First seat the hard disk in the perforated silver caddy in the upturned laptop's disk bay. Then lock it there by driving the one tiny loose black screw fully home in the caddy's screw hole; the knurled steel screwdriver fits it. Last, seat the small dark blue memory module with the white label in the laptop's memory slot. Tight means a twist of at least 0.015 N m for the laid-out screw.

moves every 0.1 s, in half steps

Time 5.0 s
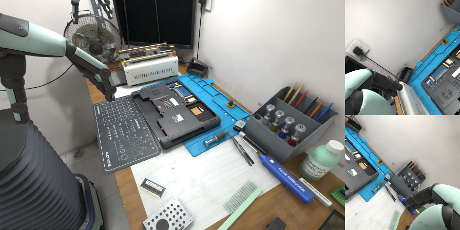C543 R470532292500600500587500549081t513490603i518589604m503590605e402497224 L445532392500600500413500451081t513510603i518411604m503410605e374500436

R496496501 L496498501
R496498503
R501502506507502503500
R507506513518506509500 L498496500
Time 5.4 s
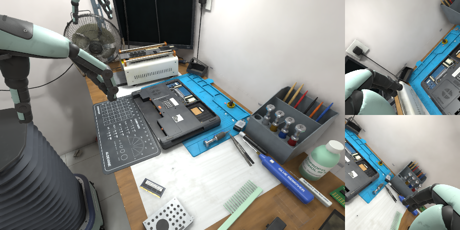C543 R471533293498600504588500548081t513490603i518589604m503590605e402497224 L445532392500600500413500451081t513510603i518411604m503410605e374500436

R511510524530512517500e524510499
R519514533539516523500e529512503
R526516540550522529500e537520501
R537516544560532537500e545528499
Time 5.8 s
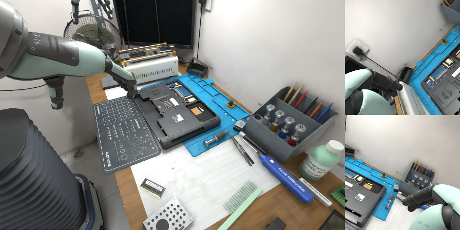C543 R476536302481590539594505535081t513490603i518589604m503590605e408500224 L445532392500600500413500451081t513510603i518411604m503410605e374500436

R549516543568540546500e549532501
R561520541575548553500
R578522536581558560500
R592524525584566567500
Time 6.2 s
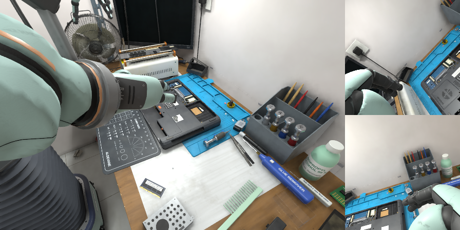C543 R492540312477542588593535507081t513490603i518589604m503590605e419508225 L445532392500600500413500451081t513510603i518411604m503410605e374500436

R602532511586572575500
R607542498587578581500
R605552486586580585500
R599562477587580589500
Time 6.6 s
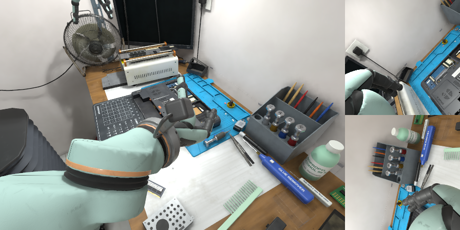C543 R517548311529478593555584503081t513490603i518589604m503590605e431520228 L445532392500600500413500451081t513510603i518411604m503410605e374500436

R590574468589578591500
R577584465589580593500
R564590463589580593500e533562524
R550588466588582589500e532568526
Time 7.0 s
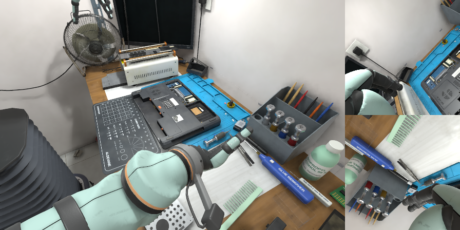C543 R537567301590475535505587549081t513490603i518589604m503590605e439533232 L445532392500600500413500451081t513510603i518411604m503410605e374500436

R535578471586582587500e525562526
R522560477581578584500e524556530
R508544486573572582500e523552532
R490532492563564582500e521548533
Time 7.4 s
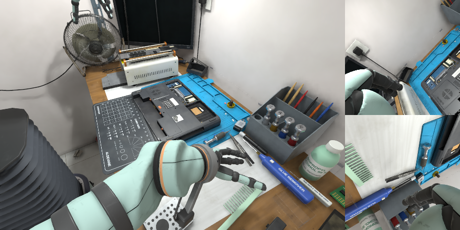C543 R541583294592534480503544590081t513490603i518589604m503590605e444545238 L445532392500600500413500451081t513510603i518411604m503410605e374499436

R472530493551552584500e519544533
R454532495534534583500e517538533
R440532493519514578500e514530532
R433530489509496569500e512524528
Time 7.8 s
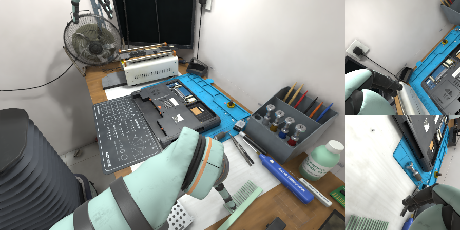C543 R529592293549584478502525597081t513490603i518589604m503590605e446553243 L445532392500600500413500451081t513510603i518411604m503410605e374500436

R430524485504484560500e511520526
R431518483502474553500e511518526
R438512484502470544500e513516526
R446506484503468538500e513512526
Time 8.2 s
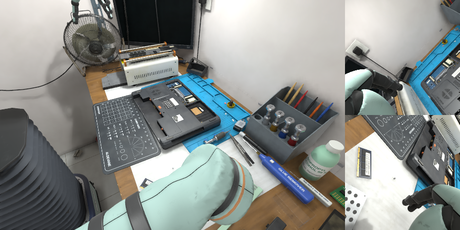C543 R514597290518598487475517595081t513490603i518589604m503590605e448557247 L445532392500600500413500451081t513510603i518411604m503410605e374500436

R454502484504466530500e513510526
R462498485507468523500e511508524
R467498486507472517500e508508521
R473496487507474513500e508506519
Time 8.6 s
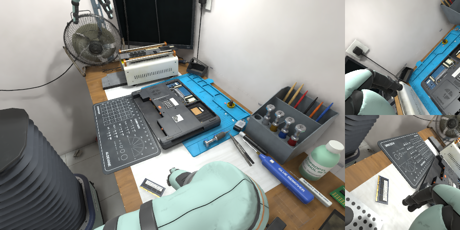C543 R506598287504600495451506587081t513490603i518589604m503590605e449559250 L445532392500600500413500451081t513510603i518411604m503410605e374500436

R480498490506478509500e508504519
R486498492505484505500e507504515
R489496496505488503500
R491498498
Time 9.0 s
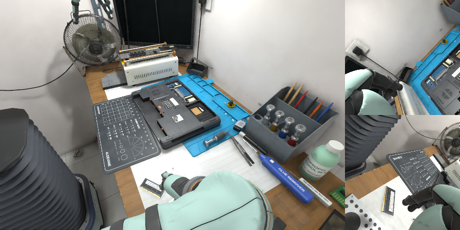C543 R504598285500600500441500581081t513490603i518589604m503590605e449560251 L445532392500600500413500451081t513510603i518411604m503410605e374500436

R496496499500498502500
hold
hold
hold
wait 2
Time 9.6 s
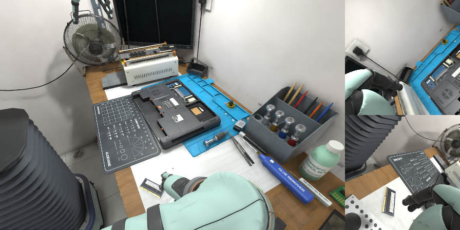C543 R504598285499600500441500581081t513490603i518589604m503590605e450560252 L445532392500600500413500451081t513510603i518411604m503410605e374500436

R494494501
R492492502
hold
hold
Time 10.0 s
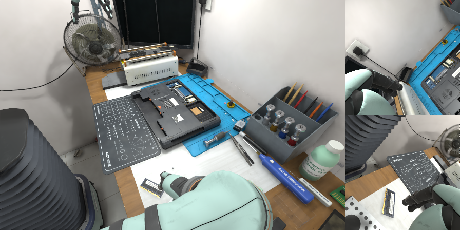C543 R503598285499600500441500581081t513490603i518589604m503590605e449559251 L445532392500600500413500451081t513510603i518411604m503410605e374500436

R496500501
R498518498
R498536498500498498500
R496544499
